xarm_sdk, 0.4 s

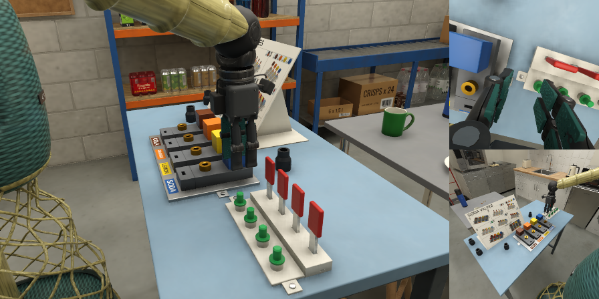R 625 -411 109, 1 0 -100, 4 -100 0, 43. Base. Camera 445 -998 405, 23 88 -42, 96 -27 -4
arm.set_servo_cartesian([625.4, -411.1, 108.7, -179.9, -0.5, 2.5])
arm.set_gripper_position(325)
base.move(0.0, 0.0, 0.0)

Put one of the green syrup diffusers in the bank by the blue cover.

arm.set_servo_cartesian([617.3, -449.9, 81.2, -180.3, -0.4, 2.4])
base.move(-0.1, 0.0, 0.0)
